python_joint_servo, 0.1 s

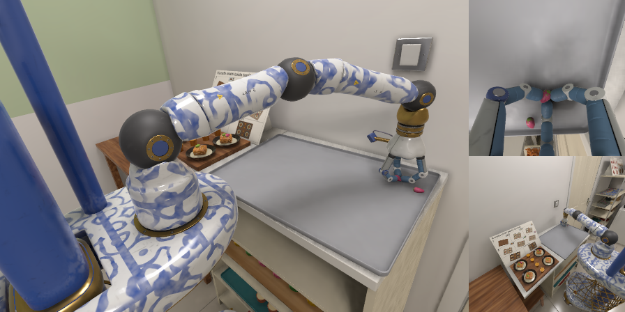R joints 9 77 -45 44 47 71 -10, 647 -258 5, 1 0 -100, 87 -49 1, 12, tips 0 -15 132, 12 8 132, -11 6 132. Torso joints 588. Base. Camera -94 -442 460, 55 70 -46, 75 -65 -11
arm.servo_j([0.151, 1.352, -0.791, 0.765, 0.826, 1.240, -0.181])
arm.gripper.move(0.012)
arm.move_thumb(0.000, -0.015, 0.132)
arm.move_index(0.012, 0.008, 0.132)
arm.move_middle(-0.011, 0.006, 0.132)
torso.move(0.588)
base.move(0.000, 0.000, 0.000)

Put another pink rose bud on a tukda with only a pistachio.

arm.servo_j([0.150, 1.342, -0.792, 0.766, 0.822, 1.247, -0.180])
arm.gripper.move(0.000)
arm.move_thumb(0.000, -0.013, 0.131)
arm.move_index(0.009, 0.005, 0.130)
arm.move_middle(-0.008, 0.004, 0.130)
